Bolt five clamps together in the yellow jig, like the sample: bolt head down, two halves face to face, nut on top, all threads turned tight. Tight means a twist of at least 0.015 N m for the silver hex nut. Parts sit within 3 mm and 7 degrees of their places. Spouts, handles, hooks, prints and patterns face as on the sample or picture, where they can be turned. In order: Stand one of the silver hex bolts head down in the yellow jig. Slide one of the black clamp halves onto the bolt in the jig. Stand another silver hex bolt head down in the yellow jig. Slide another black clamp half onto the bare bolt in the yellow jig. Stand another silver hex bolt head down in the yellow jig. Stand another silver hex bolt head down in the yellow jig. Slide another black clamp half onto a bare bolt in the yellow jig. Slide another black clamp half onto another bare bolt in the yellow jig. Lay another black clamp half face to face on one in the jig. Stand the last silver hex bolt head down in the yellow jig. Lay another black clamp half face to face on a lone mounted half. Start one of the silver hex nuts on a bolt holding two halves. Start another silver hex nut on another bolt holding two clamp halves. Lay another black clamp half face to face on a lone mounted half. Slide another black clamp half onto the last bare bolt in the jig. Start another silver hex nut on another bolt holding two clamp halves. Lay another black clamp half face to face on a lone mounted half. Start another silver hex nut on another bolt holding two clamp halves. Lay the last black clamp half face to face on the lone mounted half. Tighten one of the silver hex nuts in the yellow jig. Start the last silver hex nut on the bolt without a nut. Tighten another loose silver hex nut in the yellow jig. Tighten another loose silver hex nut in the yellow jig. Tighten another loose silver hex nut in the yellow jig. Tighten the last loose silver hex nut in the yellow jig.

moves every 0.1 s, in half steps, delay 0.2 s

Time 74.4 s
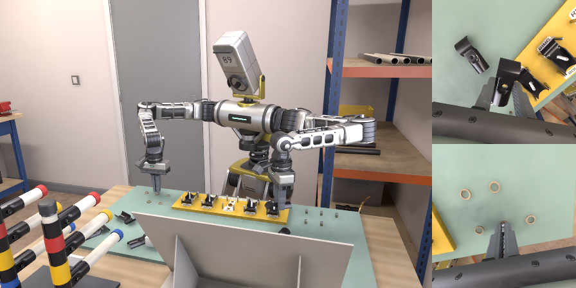C517 R436638545500600500405500531004e417569613 L546626486500600500476500597031e617567502

L441504570500404500500e439478474
L443510567502408501500e435480476
L457516550502428501500e450488482
L478526527502454501500
L493524508499476502500
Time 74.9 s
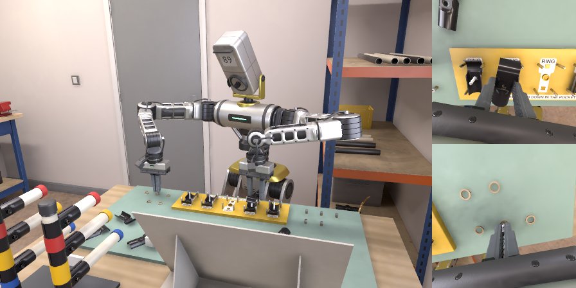C517 R435638545500600500405500531004e417569613 L530627505500600500411500545031e602562495

hold
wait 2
L500500500
L498502499
L498504499
L501508498
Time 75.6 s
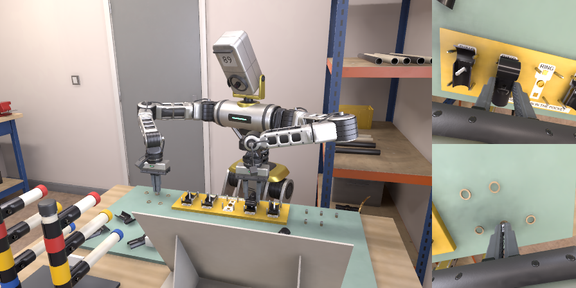C517 R436638545500600500405500531004e417569613 L528631507500600500405500531031e598563494

L500510500
L500510500
L500510500
L500510500
L500508500
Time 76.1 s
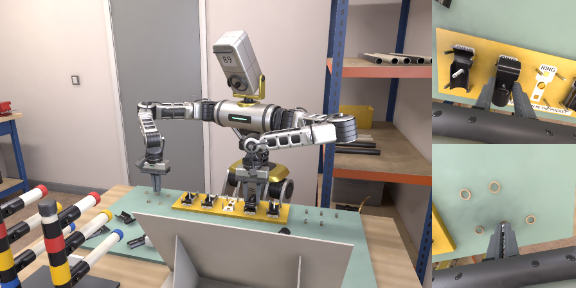C517 R436638545500600500405500531004e417569613 L528633507500600500405500531031e597564493

hold
hold
L500502500500500500512
hold
hold
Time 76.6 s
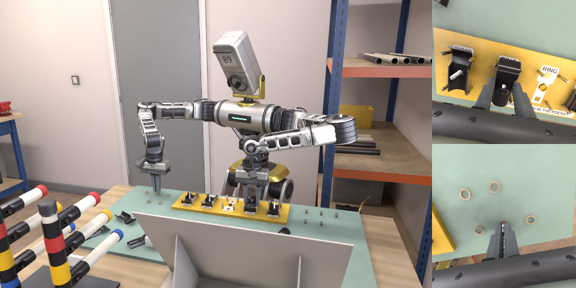C517 R436638545500600500405500531004e417569613 L528635507500600500405500531031e597564493

hold
R500492500 L500492500
R502478501 L500478500
R515460494 L505468491
R536440483500504500500 L512464474500502500500
